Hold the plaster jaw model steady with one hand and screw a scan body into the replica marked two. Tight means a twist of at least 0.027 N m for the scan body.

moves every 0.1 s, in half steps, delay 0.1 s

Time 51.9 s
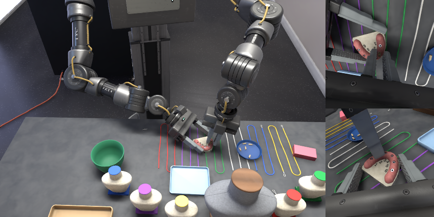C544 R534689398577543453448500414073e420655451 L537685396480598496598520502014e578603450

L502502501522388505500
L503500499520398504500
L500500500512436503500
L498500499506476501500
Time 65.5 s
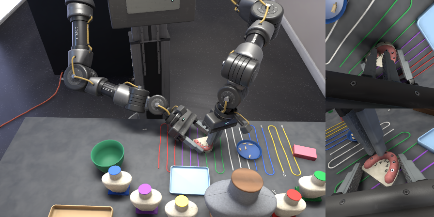C544 R534689398577543453448500415073e420655451 L537685396481598496425482437013e578602450

L500500500522390505500
L500500500522390505500e500502500
L500502500522390505500e499496497
L501500498522390505500
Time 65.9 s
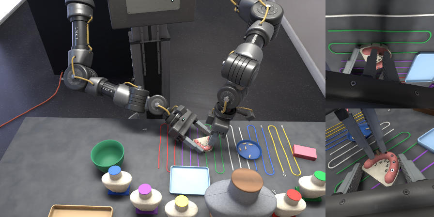C544 R534689398577543453448500414073e420655451 L537685396481598495506496400013e578602450

L500500500522390505500e500502500
L500500500522390505500e499496497
L501498498522390505500e500496500
L500500500522392505500e498500499
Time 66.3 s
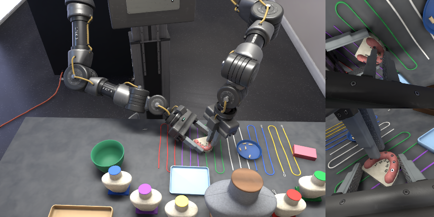C544 R534689398577543453448500414073e420655451 L537685396481598495569510428013e578602450

L500502500524390506500e499498502
L500500500522390505500e499496497
L500500500522390505500
L500500500522388505500e501512503
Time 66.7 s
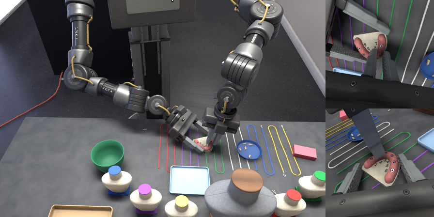C544 R534689398577543453448500414073e420655451 L537685396481598495598519502013e578603450

L500502500522388505500
L500500500520398504500
L500502500514436504500
hold
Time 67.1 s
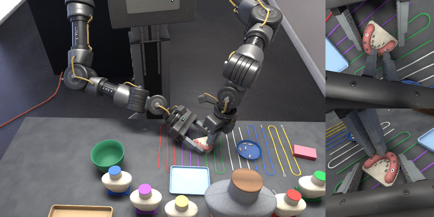C544 R534689398577543453448500414073e420655451 L537685396480598496573518566013e578606451

hold
L500500500500500500487
hold
hold
hold
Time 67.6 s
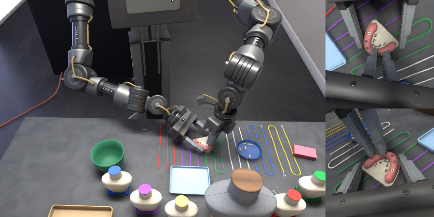C544 R534689398577543453448500414073e420655451 L537685396480598496572517567004e578606451

hold
hold
L500500500498508499500
L500500500490546498500
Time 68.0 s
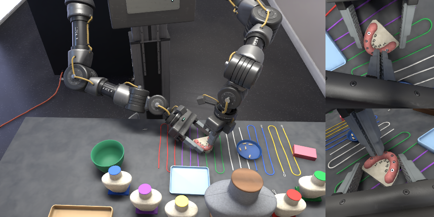C544 R534689398577543453448500414073e420655451 L537685396480598496573518566004e578606451

L500500500484586497500
L500500500480606496500e500474496
L500500500478608495500
L500500500478608495500
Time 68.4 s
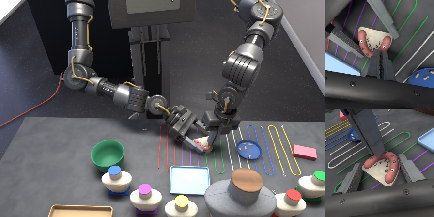C544 R534689398577543453448500414073e420655451 L537685396480598496598520500004e578602450

L500500500478610495500
L500500500478610495500
L500500500476612494500e499466497
L500500500478610495500
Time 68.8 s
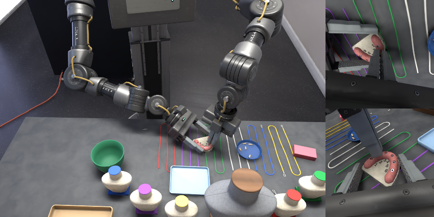C544 R534689398577543453448500414073e420655451 L537685396480598495566510426004e578596450

L500500500478608495500
L500500500478608495500
L500500500478610495500
L498500499478610495500
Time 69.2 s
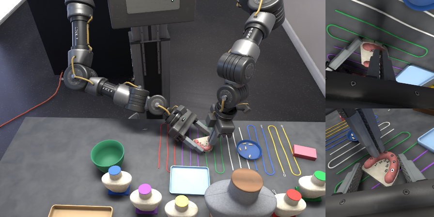C544 R534689398577543453448500414073e420655451 L537685396480598496492494400004e577591449

L498500499478610495500
L500500500478610495500
L500500500478608495500e496486498
L500500500477608497500e504498502
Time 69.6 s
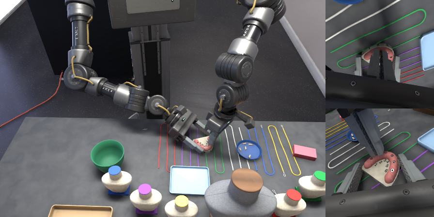C544 R534689398577543453448500414073e420655451 L537685396481598496423482439004e575587449

L500500500477610497500e504500502
L500500500478610495500e501496498
L500500500478608495500e498496499
L498500499478608495500e503502499
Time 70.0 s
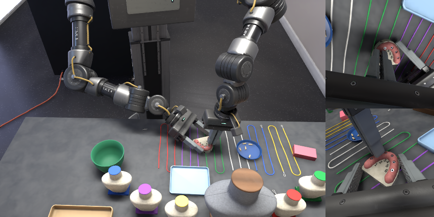C544 R534689398577543453448500414073e420655451 L537685396481598496403482517004e575586449

L500500500478610495500e503502499
L500500500480610496500e501502498
L500500500480610496500e501500498
L500500500478610495500e503500499
